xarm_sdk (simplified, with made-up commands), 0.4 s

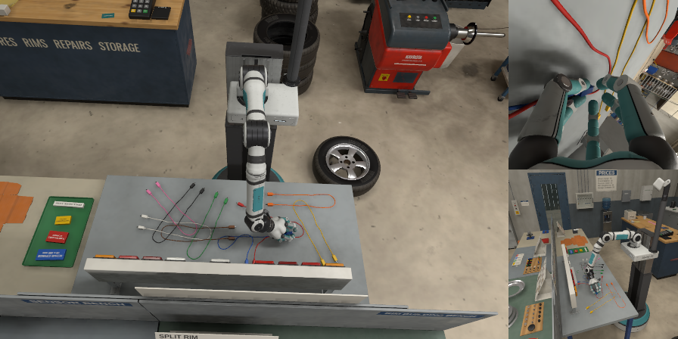R 563 214 877, -14 71 -69, 47 66 58, 29, tips 0 -22 147, 21 -7 147, 13 19 147, -13 18 147, -21 -5 146. Base. Camera 1206 5 2393, -55 1 -84, -3 100 4
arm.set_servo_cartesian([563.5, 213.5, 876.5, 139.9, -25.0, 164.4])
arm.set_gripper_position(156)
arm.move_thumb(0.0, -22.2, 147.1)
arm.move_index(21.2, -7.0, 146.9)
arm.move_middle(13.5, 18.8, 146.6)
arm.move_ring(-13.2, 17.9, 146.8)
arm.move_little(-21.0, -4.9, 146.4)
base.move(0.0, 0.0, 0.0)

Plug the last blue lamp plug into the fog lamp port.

arm.set_servo_cartesian([563.5, 213.4, 877.1, 140.0, -25.0, 164.4])
arm.set_gripper_position(0)
arm.move_thumb(0.0, 5.5, 131.7)
arm.move_index(-13.2, 4.3, 123.6)
arm.move_middle(-7.2, -10.3, 124.4)
arm.move_ring(7.9, -10.8, 123.8)
arm.move_little(13.5, 3.4, 123.0)
